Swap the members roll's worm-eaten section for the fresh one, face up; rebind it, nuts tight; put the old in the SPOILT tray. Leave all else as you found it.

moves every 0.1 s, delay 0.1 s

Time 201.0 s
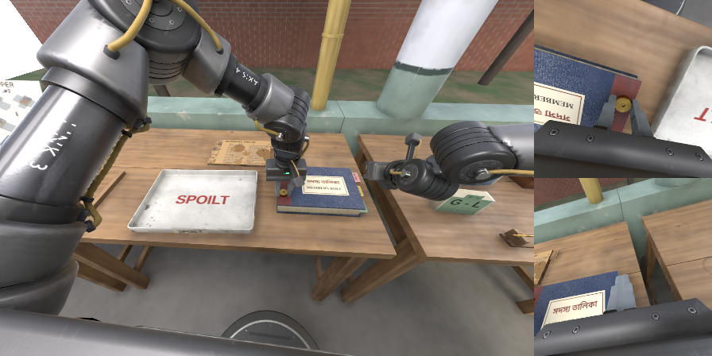C545 R579594355505558582600500494000e631524286 L510610340500600500400500506025e462504317 E506546

hold
hold
hold
L500500500500500500517
hold
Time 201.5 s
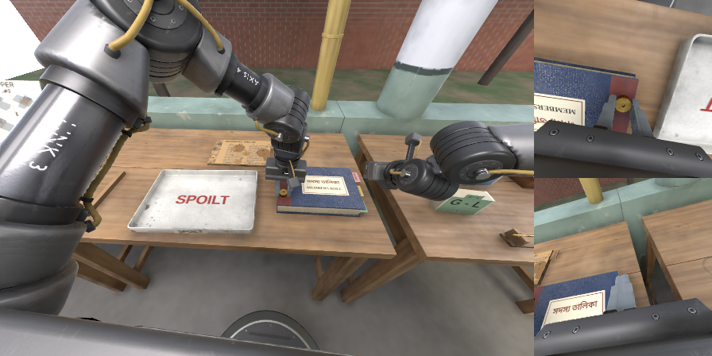C545 R579594355505558582600500494000e631524286 L510610340500600500401500513025e462503317 E506546

hold
hold
L499497500
L499492499
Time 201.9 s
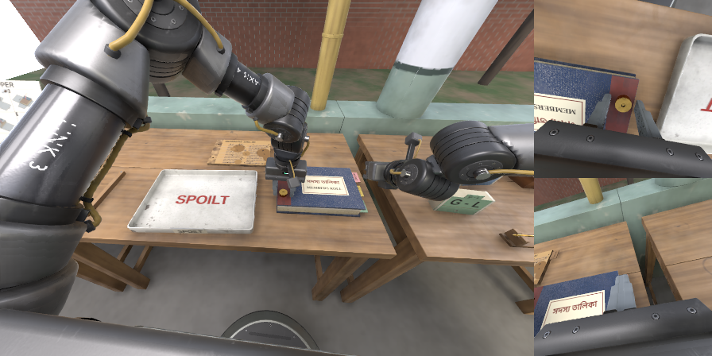C545 R579594355505558582600500494000e631524286 L510610340500600500401500513042e462503317 E506546

L497486501501499500500
L494482505501497499500
R497500502 L487481512502490499497
R492500505 L479483519504481499500
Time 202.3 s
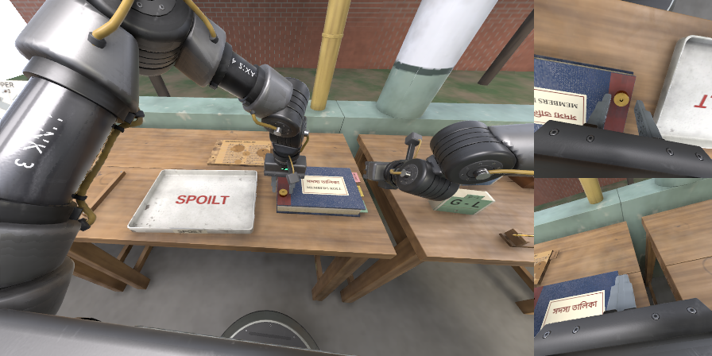C545 R579594355505558582600500494000e631524286 L508605342501600501400500509042e458499316 E506546

R484500511499500500500 L471488527507471497493
R476501517 L465494533510461496500
R467501523498500500500 L461498535511455494496e459509514
R461502528498500500500 L460499536511453492500e456514515
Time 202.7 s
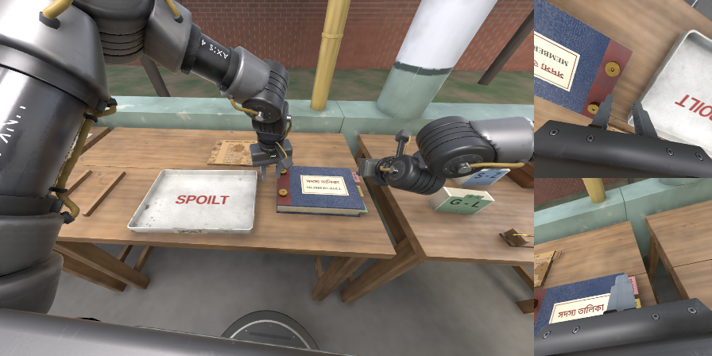C545 R572594360505559581600500494000e621522295 L497600353502599512406506466030e445499319 E506546

R457501531498500500500 L460499536511452490495
R456501531498500500500 L460498536511452488500
R458501530498500500500e456498524 L462497535511453486496
R458502530498500500500 L462497535511454484500
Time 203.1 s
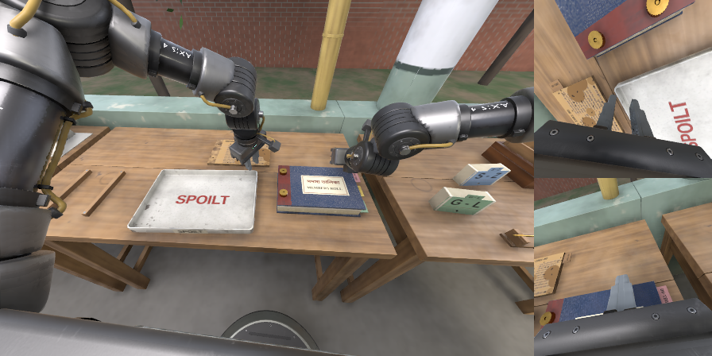C545 R555595372505561579600500494000e603521307 L481600367503596529450526418021e429503323 E506546

R457501531498500500500 L461498535511454482495
R456501531497499500500 L461498535511455480500e457523505
R456501531 L461498535511456478496
R457501531498500500500 L461498535511458476500
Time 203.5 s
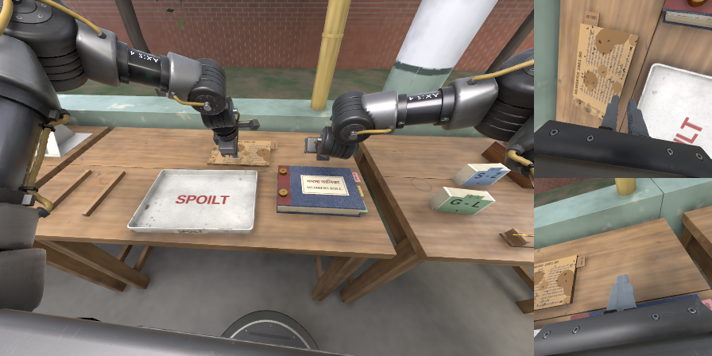C545 R537595385504564576600500495000e584523315 L465599382504589545518544412012e411512324 E506546

R458501530498500500500 L462497535511459474497
R458501530498500501500 L462497535511460473500
R459502530498500501500 L461497534511461471500
R460503529 L461496535511463470500
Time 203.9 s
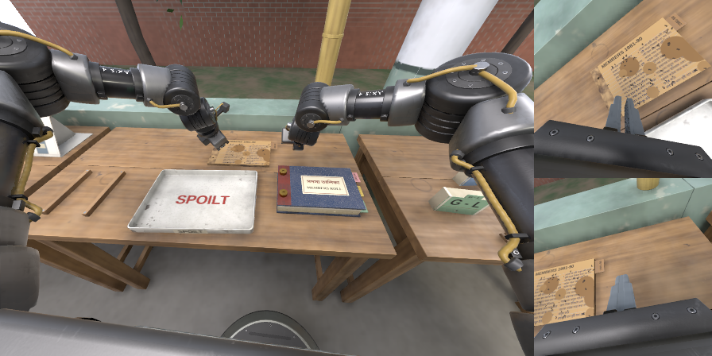C545 R520596398504567574600500494000e565528319 L450598397505580560576536446008e397521323 E506546

R465506526499499500500 L463499533509467472492
R472510520 L466504529508473476500e478523495
R482515514500500500500 L474511523506481482500e485520497
R491518508500500500500 L482516516504489489500
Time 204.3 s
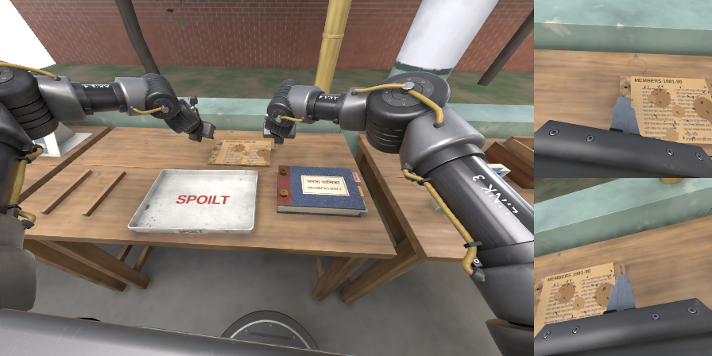C545 R507600407504568573600500495000e549535319 L435599409504570571599507488000e387531321 E506546

R497516503 L490516509502495495500
R501512501 L496515503
R501507500 L500510500
L501505499
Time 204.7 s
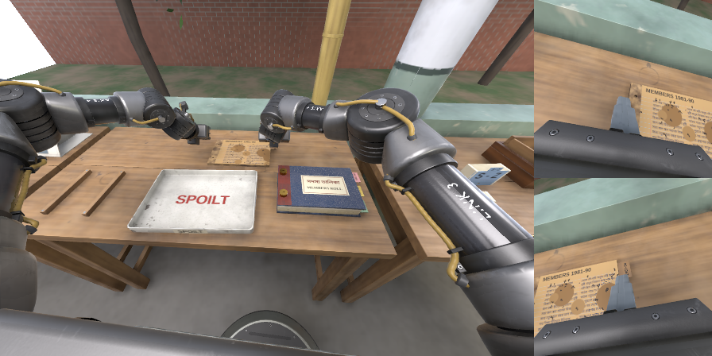C545 R505605409504568573600500495000e547539319 L431605413504569573600500495000e386535322 E506546

hold
hold
R500507500 L501507500
R499516500e495507500 L502516501
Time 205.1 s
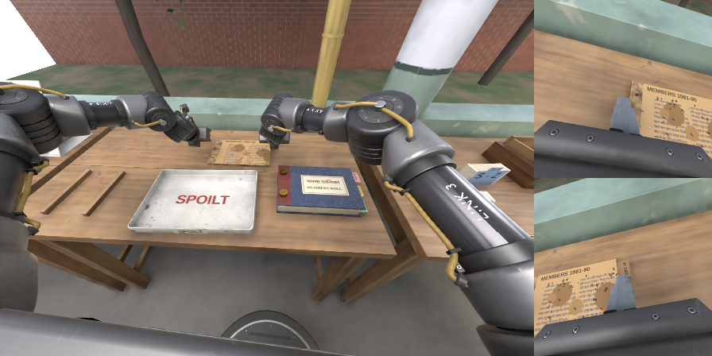C545 R505607409504568573600500495000e547540320 L431606413504568573600500495000e386536322 E506546

R499525500e495514501 L503525501
R499529500e496518501 L503529501
R500526500 L502526500
R499519500 L503519500
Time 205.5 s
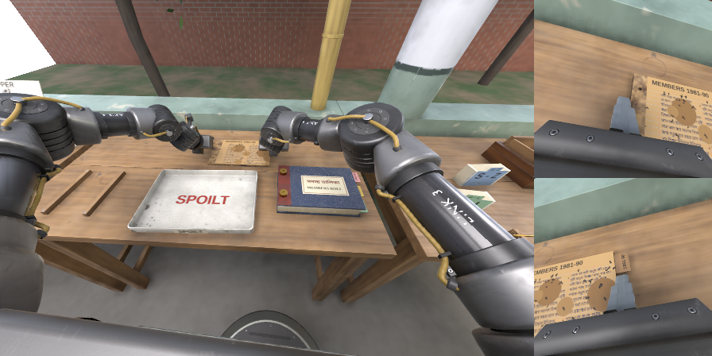C545 R505618409504569573600500495000e545547320 L432617413504569573600500495000e388542323 E506546

R496510499 L505510499
R493504499 L507504499
R492500500 L508500499
R493499500 L507499500
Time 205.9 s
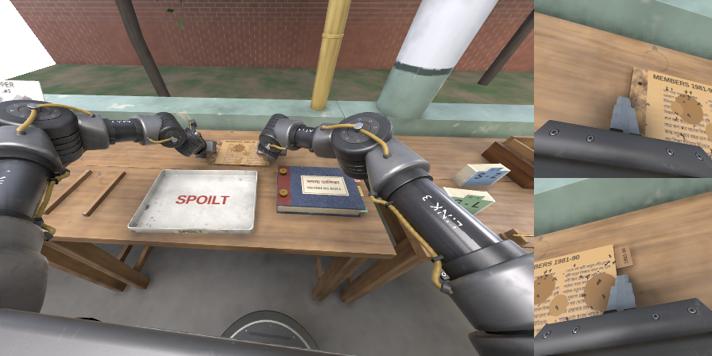C545 R503620409504568573600500494000e542549319 L434620413503568573600500495000e389544325 E506546

R493493500 L507493500
R493485500 L507485500
R493470499 L507469499
R493458496 L507457497
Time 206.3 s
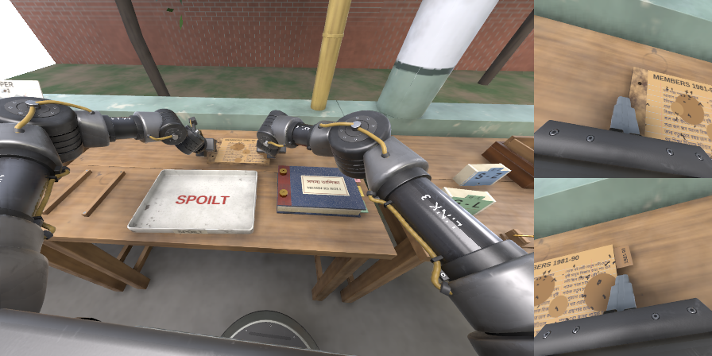C545 R503615409506569572600499494000e542546319 L434615413502569573600501496000e389541324 E506546

R493454490500500502500 L507453492501502498500e493473492
R493460480 L507460484501503498500e490474490
R493474465500502501500 L508473473500505499500
R493486451500503501500 L508485462500506499500
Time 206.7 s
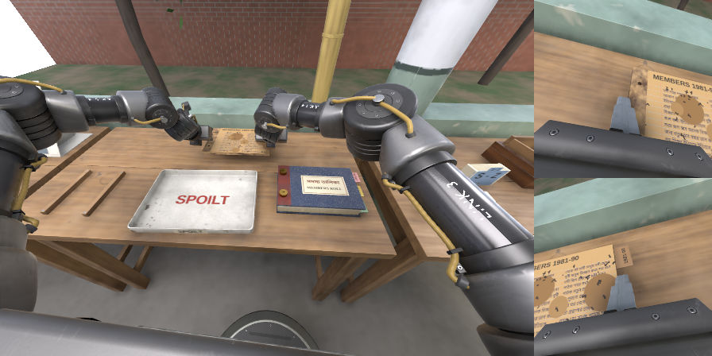C545 R503601402508569572600498491000e546534319 L434601407503568573600501494000e385531320 E506546

R492493442500504502500e509481497 L507492455500507498500
R491493441500504502500e501477494 L507493453501507498500
R492493441500504502500e488469490 L508493453500508498500
R493494443500504502500e480465486 L509493455500507498500
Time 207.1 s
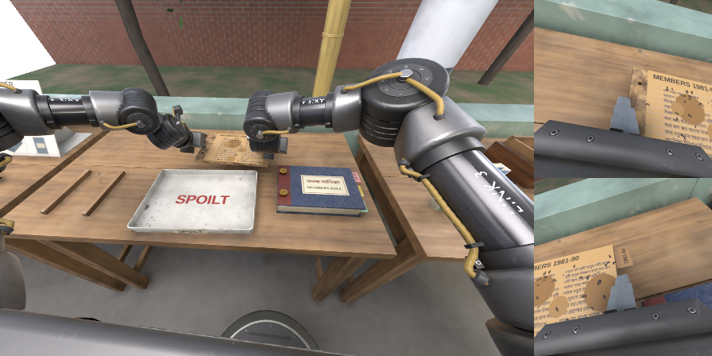C545 R503598379513568572599498484000e546525316 L434598389509568573599502487000e375529313 E506546

R493495452500503502500e478469485 L509495462500506498500
R493497464500502502500e481475486 L509496471500505498500
R494498481e488485491 L508497484
L508498493499503498500
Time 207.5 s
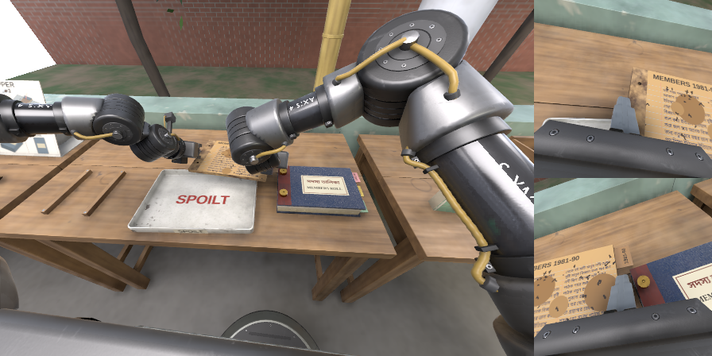C545 R502597365516568571598498479000e539515312 L435598378512568573598502482000e371528309 E506546

R494499499500499502500
R494499499
hold
hold
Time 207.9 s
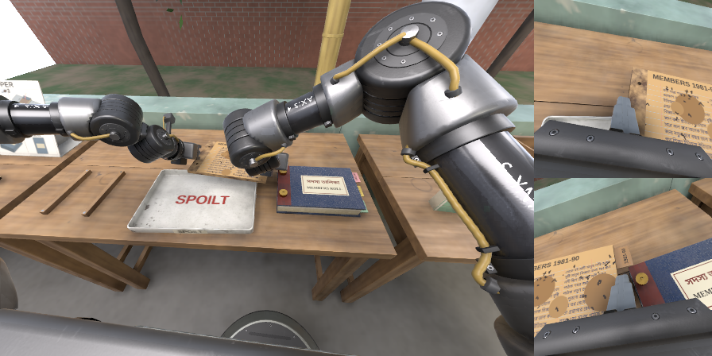C545 R502597364517569571598498479000e539514311 L435598378512568572598502482000e370528308 E506546

hold
hold
B495500505
B483500516
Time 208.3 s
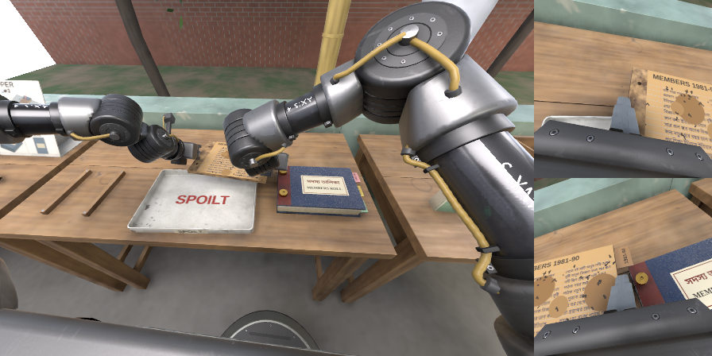C545 R502598364517569571598498479000e539514310 L435598378512568572598502482000e370528308 E506546

B467499530
R491495494 L504494493 B455498542
B450498547
R492495495 L505494493 B451498544
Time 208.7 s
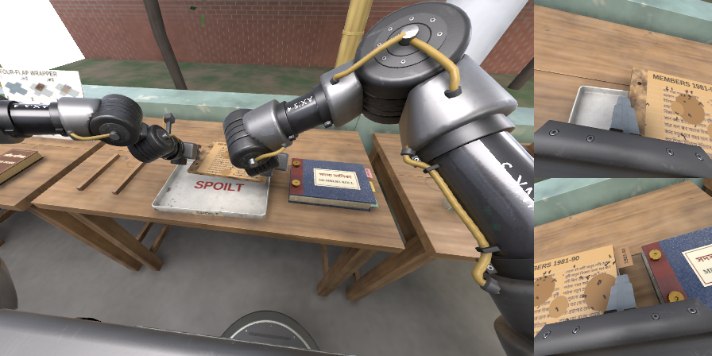C545 R502597364517569571598498479000e539514312 L434598378512568572598502482000e371528309 E506546

B460499536
L510500502 B474499523
hold
R496501503 L509500503
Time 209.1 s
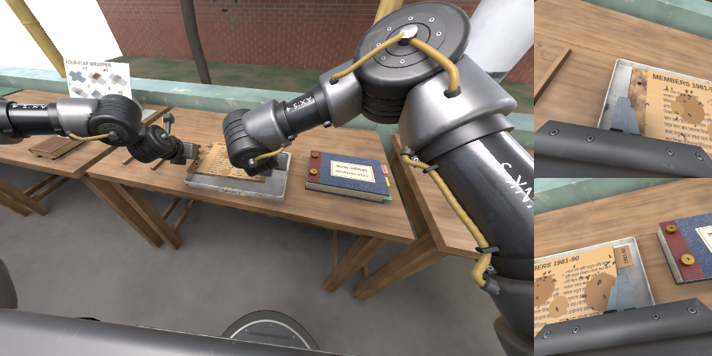C545 R502597365517568571598498479000e539514312 L434597378512568572598502482000e370529309 E506546

hold
hold
L507496496
hold
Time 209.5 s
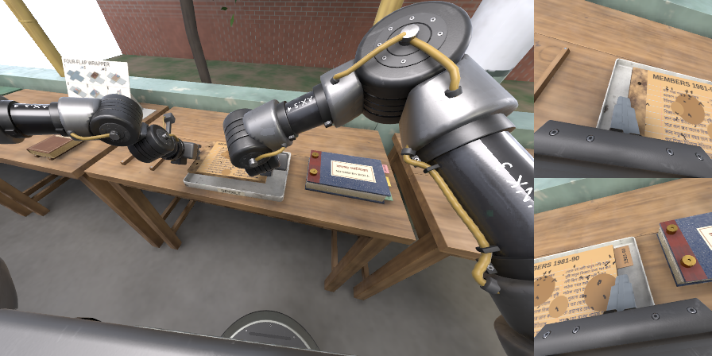C545 R502597364517569571598498479000e539514311 L435598378512568572598502482000e370528309 E506546

hold
hold
hold
hold
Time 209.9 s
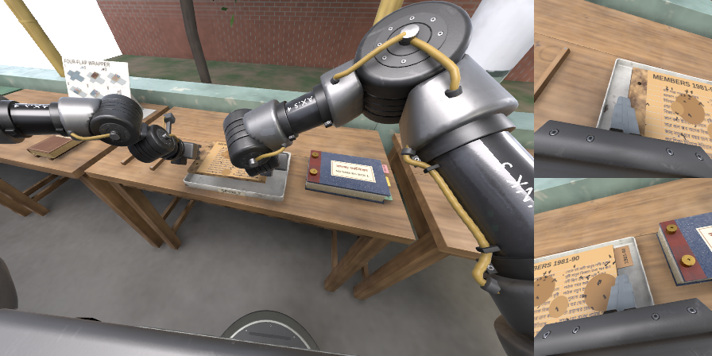C545 R502597364517569571598498479000e539514311 L435598378512568572598502482000e370528308 E506546

hold
hold
R495500506e498498499 L508499505
R496503512e499500500 L510501512
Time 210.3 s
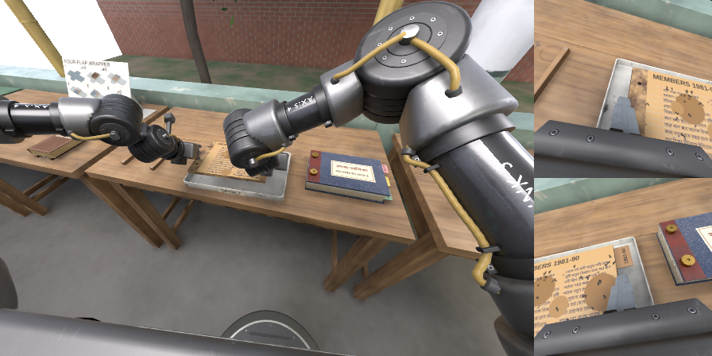C545 R503598365517569571598498479000e539514311 L435598379512568572598502482000e371529309 E506546

R497510517501499502500 L511509518500502498500
R498518519 L511518519
R497528517 L510527516
R496534511 L509532510500502498500
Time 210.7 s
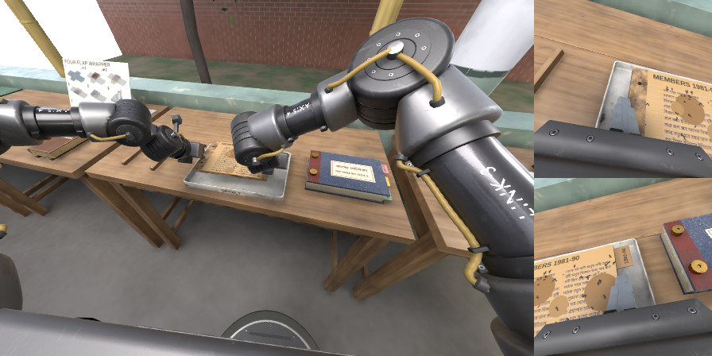C545 R504605372517569571598498478000e539520313 L436605386513568572598502481000e373534313 E506546

R495534506 L508532505
R494529503501499502500e498528507 L507528502
R494520502e501521505 L507520501
R494513500e503516504 L507513499
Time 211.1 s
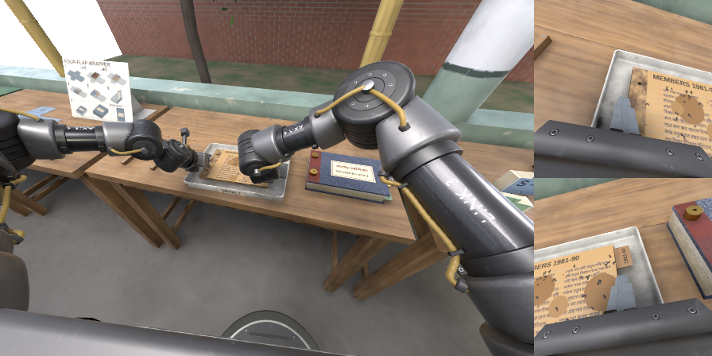C545 R504617374517569571598498478000e538531316 L437617388513568572598501481000e375542315 E506546

R495506499e505510503 L507505499
R496502498e507508503 L505501498
R499500499e508505503 L502500499
R501499499 L499499500
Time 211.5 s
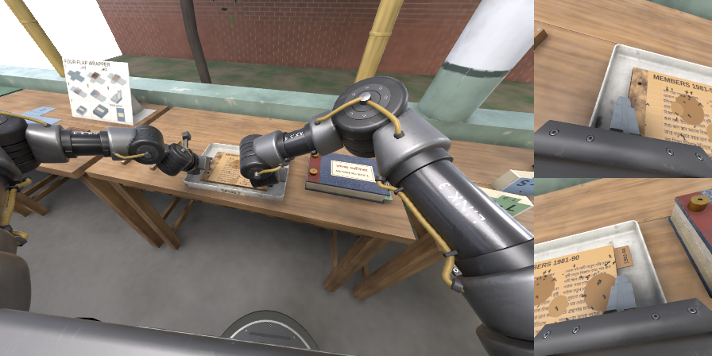C545 R504619374516568571598499479000e540534318 L437619389514568572598501481000e374543315 E506546

R503498499 L498499500
R503498498 L497499500
R503499499 L498499500
hold
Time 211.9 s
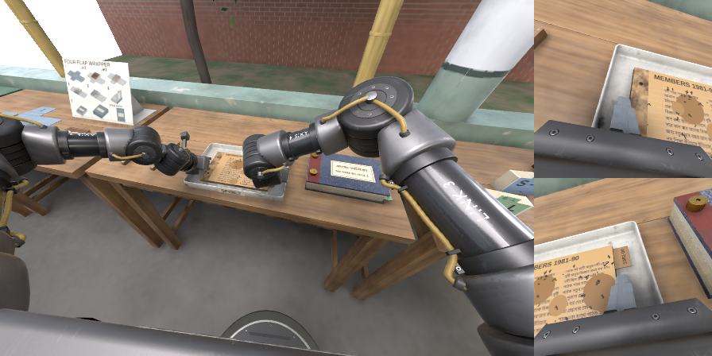C545 R505619374515568572598500479000e542534318 L436619389515568572598500480000e373544314 E506546

hold
hold
hold
R500494499 L500494500
R500487499 L499487500
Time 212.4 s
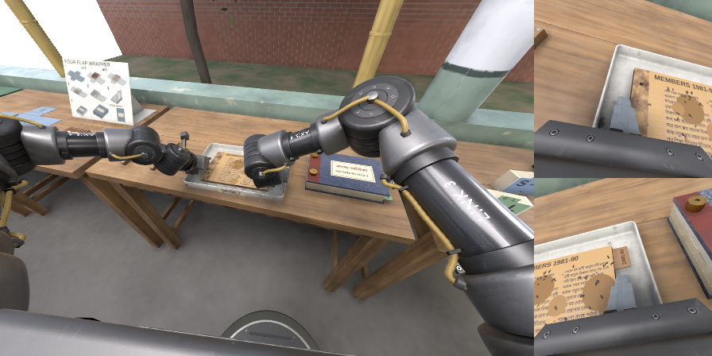C545 R506618374515568571598500479000e543533318 L436618389515568572598500480000e373543314 E506546

R501475498 L499475498e498483496
R502466496 L498467495501500500500e496477493
R502462490502500500500e502468492 L496462490502500500500e492478489
R503463483503500499528e494460486 L494463485503500500528e487482485
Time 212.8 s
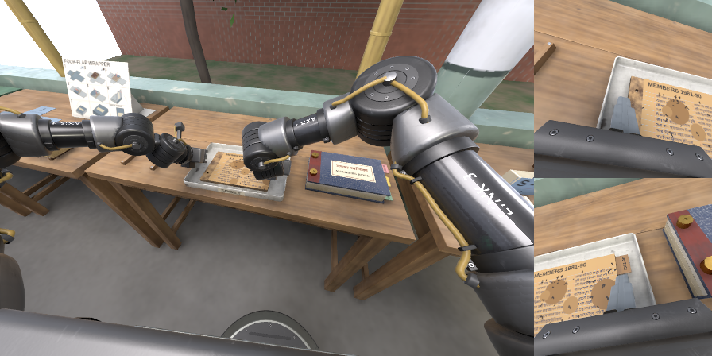C545 R506606372515568572598500479000e544524316 L434606387515567573598500479000e371536311 E506546

R502466477504500499500e487456481 L492466480504500499500
R503467473504500499540e485457478 L491468476504500499540
R503469472504500499540e483459475 L492470473504500499540
R504470472504500499540e483461473 L493470474504500499540
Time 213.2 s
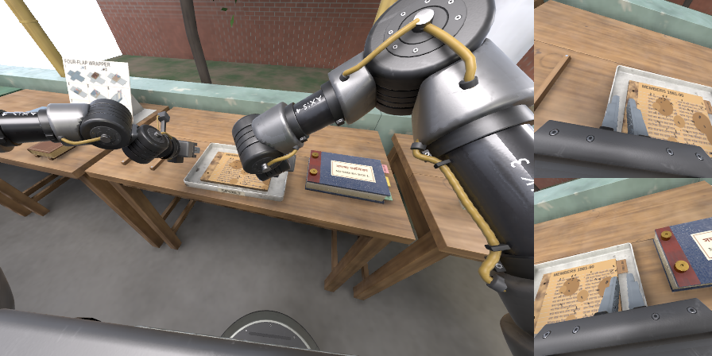C545 R507593362515563576598500480029e539506308 L431593378516563576598500479029e364530303 E506546

R504472473504501499540e483465473 L493471475504500499540
R503473474504501499540 L493473477504500499540
R502479480503500499540 L494479482504500500540
R502486487502500499538e500493494 L496486489502500500538
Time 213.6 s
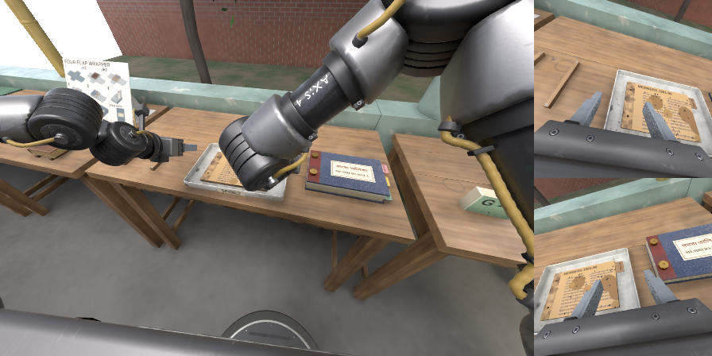C545 R508582352516558580598500480087e534495299 L428582369517558580598500479087e359527295 E506546

R502494495 L499494496
hold
L500500500
hold
